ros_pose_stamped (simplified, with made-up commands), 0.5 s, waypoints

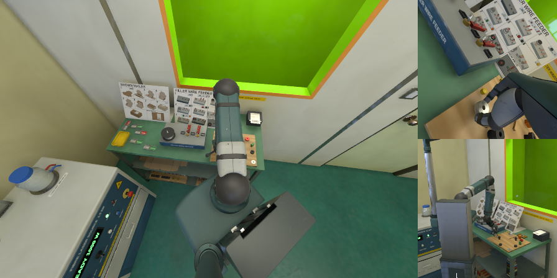R 390 -208 896, -5 -11 -99, 91 -42 0, 13, tips 15 28 124, 15 67 126, 6 44 70. Base. Head -35 56. Camera -1 132 1797, 46 -32 -83, -57 -82 0
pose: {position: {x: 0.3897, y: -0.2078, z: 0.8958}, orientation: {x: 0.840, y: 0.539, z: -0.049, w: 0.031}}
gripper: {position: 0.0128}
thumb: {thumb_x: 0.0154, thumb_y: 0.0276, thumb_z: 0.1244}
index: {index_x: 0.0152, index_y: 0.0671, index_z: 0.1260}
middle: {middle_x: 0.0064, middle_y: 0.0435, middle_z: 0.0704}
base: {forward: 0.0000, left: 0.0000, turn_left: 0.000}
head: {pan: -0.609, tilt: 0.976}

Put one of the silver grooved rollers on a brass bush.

pose: {position: {x: 0.4882, y: -0.1578, z: 0.9516}, orientation: {x: 0.779, y: 0.625, z: -0.045, w: 0.037}}
gripper: {position: 0.0000}
thumb: {thumb_x: 0.0153, thumb_y: 0.0344, thumb_z: 0.1226}
index: {index_x: 0.0160, index_y: 0.0582, index_z: 0.1240}
middle: {middle_x: 0.0064, middle_y: 0.0435, middle_z: 0.0660}
